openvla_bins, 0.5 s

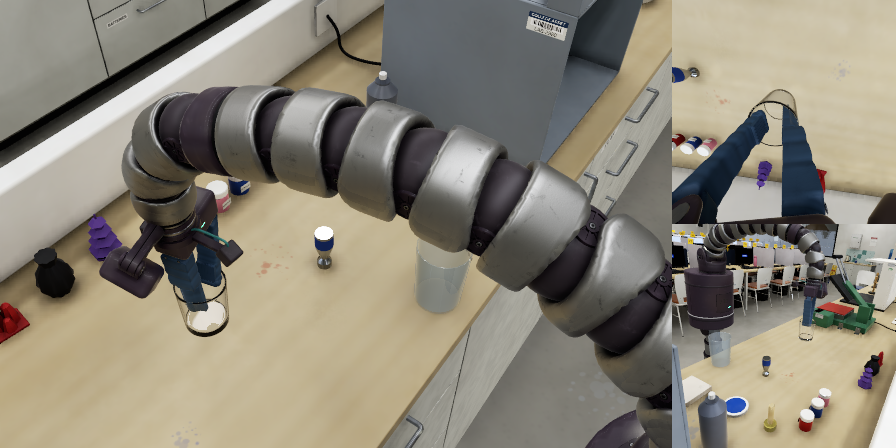R -209 113 1060, 2 63 78, -36 73 -58, 28. Camera 1005, 0 -70 -72

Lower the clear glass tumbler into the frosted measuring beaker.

214 90 128 128 128 128 68
